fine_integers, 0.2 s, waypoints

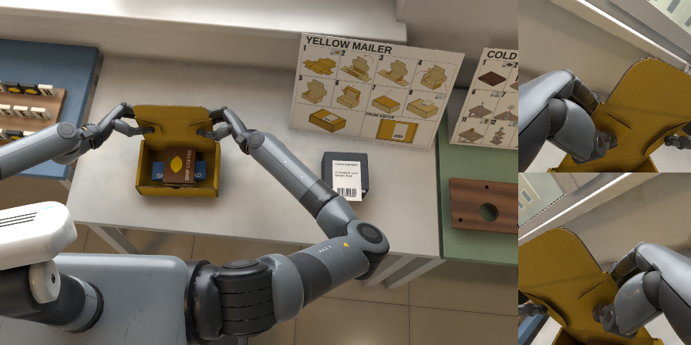R 561 -86 159, -2 92 -40, 100 3 0, 5, tips 17 34 121, 24 55 124, 6 55 123, -13 55 120. L 564 47 161, -1 -91 -42, -100 1 0, 2, tips 16 -33 123, 24 -51 124, 6 -51 123, -13 -52 119. Base. Camera -21 -242 1298, 37 0 -93, 2 -100 1
56128,-8556,15938,-14811,-15222,-9737,515,1683,3371,12114,2426,5540,12378,560,5533,12329,-1329,5497,12044,56446,4731,16122,15062,-15234,9635,169,1624,-3272,12253,2383,-5089,12386,560,-5093,12270,-1302,-5159,11904,0,0,0

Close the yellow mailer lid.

55744,-8666,15923,-14831,-15205,-9729,768,1683,3171,12113,2426,5640,12278,560,5662,12268,-1329,5797,12044,56571,4837,15995,15141,-15179,9683,0,1836,-6294,10952,2285,-3414,11527,560,-3503,11096,-1302,-4870,11823,0,0,1
